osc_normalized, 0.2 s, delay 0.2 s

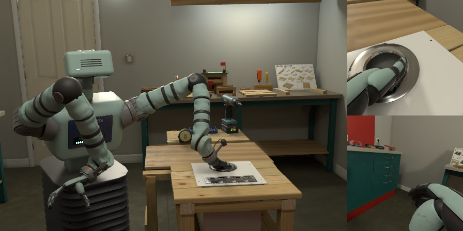R 431 -188 829, 58 -33 -75, -29 -94 19, 81, tips 13 -19 99, 18 97 99, 3 98 101. L 449 478 778, 63 28 -73, 73 -54 42, 0, tips 55 -82 64, 18 -47 74, 4 -47 67. Base. Camera 1513 -465 1337, -83 53 -20, 54 84 -3

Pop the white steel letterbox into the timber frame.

[0.000, 0.000, 0.000, 0.000, 0.000, 0.000, -1.00, 0.000, 0.000, 0.000, 0.000, 0.000, 0.000, 0.000, 0.000, 0.000, 0.006, 0.006, -0.029, 0.017, -0.010, -0.009, 0.99, 0.000, 0.000, 0.000, 0.000, 0.000, 0.000, 0.000, 0.002, -0.006, 0.000, 0.000, 0.000]
